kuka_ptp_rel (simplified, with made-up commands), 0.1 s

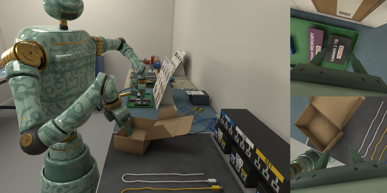R joints 35 27 -22 121 108 -139 45, 441 -160 949, 17 35 -92, 83 -56 -6, 60. L joints 88 92 -115 124 90 -72 75, 300 424 840, 1 -1 -100, 32 -95 1, 74. Torso joints 327. Base. Camera 748 -819 1340, -30 89 -34, 94 33 2

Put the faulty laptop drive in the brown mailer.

; hold
